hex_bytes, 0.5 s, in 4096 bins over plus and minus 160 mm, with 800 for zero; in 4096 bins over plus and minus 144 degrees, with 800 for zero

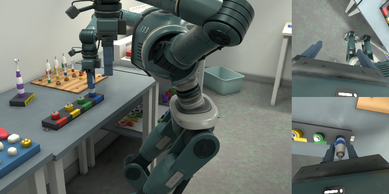R -233 494 1262, 0 100 0, 8 0 100, 36. L -92 243 767, 0 100 0, -8 0 100, 110. Base. Camera 1381, 1 40 92, 100 -1 0

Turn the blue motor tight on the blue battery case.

7FC8027FC7FF7FF479ACB800800800800800800000800800800
